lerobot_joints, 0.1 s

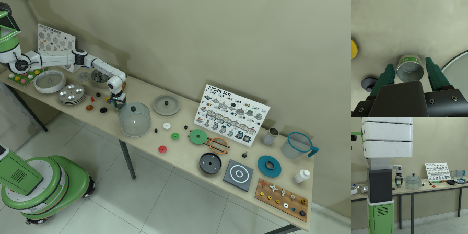R joints 6 66 95 86 -67 -84 -105, 604 -396 857, 0 0 -100, 18 -98 0, 66. Torso joints 484. Base. Camera -107 -1141 1977, 57 24 -79, 44 -90 4
{"j1.pos": 6.4, "j2.pos": 66.3, "j3.pos": 95.3, "j4.pos": 86.1, "j5.pos": -66.6, "j6.pos": -83.5, "j7.pos": -105.5, "grip.pos": 70, "t1.pos": 483.7, "forward.pos": 0.0, "left.pos": 0.0, "turn_left.pos": 0.0}

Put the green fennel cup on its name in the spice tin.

{"j1.pos": 6.4, "j2.pos": 66.3, "j3.pos": 95.3, "j4.pos": 86.2, "j5.pos": -66.6, "j6.pos": -83.5, "j7.pos": -105.5, "grip.pos": 45, "t1.pos": 483.7, "forward.pos": 0.0, "left.pos": 0.2, "turn_left.pos": 0.0}
